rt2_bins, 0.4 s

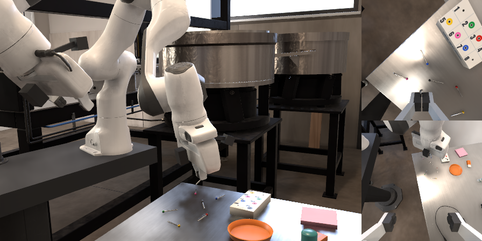R 544 -116 1025, 3 65 -76, 100 -2 2, 80. L 604 208 803, 10 16 -98, 87 -50 0, 2. Camera 1147 -497 1116, -64 74 -19, 76 65 -2

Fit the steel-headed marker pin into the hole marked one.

0 128 128 128 128 128 128 0 168 151 132 192 92 91 255
